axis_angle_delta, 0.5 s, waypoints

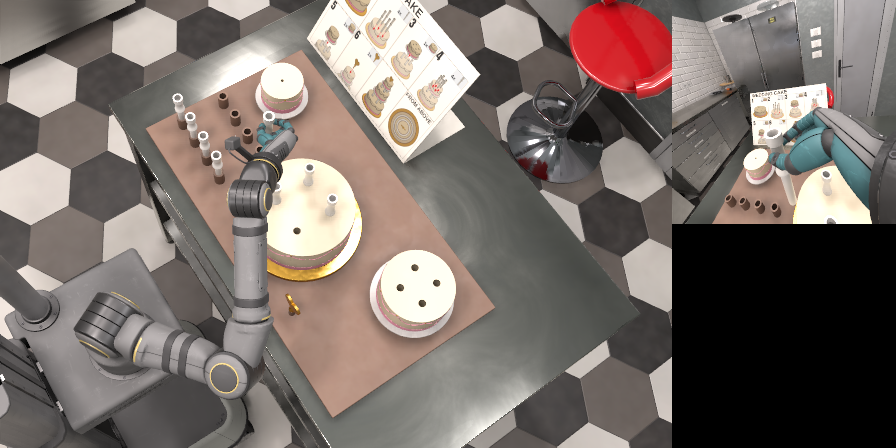R 494 145 330, 11 83 -54, 99 -13 1, 4, tips 13 29 104, 13 54 105, 6 37 53. Base. Camera 129 -463 1570, 27 28 -92, 83 -54 8

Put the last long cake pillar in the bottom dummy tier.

position: -1.4 -12.5 0.4; rotation: -0.14 0.79 0.60 0.2; gripper: 0.0; thumb: 0.1 0.7 -0.2; index: 0.1 -0.8 -0.2; middle: 0.0 0.0 0.0
base: 0.0 0.0 0.0
